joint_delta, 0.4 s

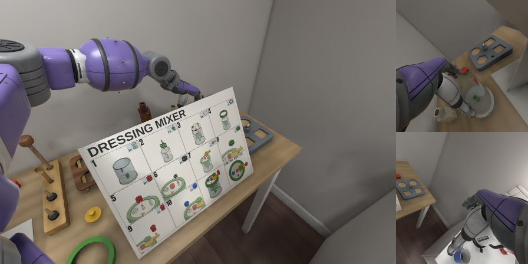R joints 5 135 31 115 111 -59 48, 416 -222 1326, 0 0 -100, 100 0 0, 96, tips 15 -12 123, 21 106 124, 4 106 125, -13 107 122. L joints 106 59 -107 81 96 -39 -3, 568 322 1033, 0 0 -100, -92 39 1, 92, tips 16 4 125, 21 -104 125, 4 -102 125, -13 -96 122. Torso joints 520. Base. Head 28 42. Camera 102 40 1422, 66 35 -67, 47 -88 0

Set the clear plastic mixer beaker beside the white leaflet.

R498500499500499501500500 L615506528504534364501485t500475502i499513503m501511500r501500500 B500500500 E499499
